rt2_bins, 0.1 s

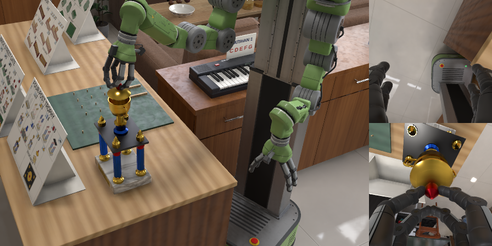R 616 -263 1158, 35 -5 -93, 10 99 -2, 15, tips 19 -13 146, 18 18 146, -18 5 145, -18 -5 145. L 383 252 900, 0 0 -100, 0 -100 0, 126, tips 18 74 147, 18 -74 147, -18 -74 147, -18 74 147. Base. Camera 1532 731 1956, -65 -49 -58, -63 78 4

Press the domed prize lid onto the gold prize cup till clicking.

0 128 128 127 128 128 128 253 128 128 128 128 128 128 128 128 128 128 128 128 128 128 128 128 128 128 0 128 128 128 128 128 128 128 128 128 128 128 128 128 128 128
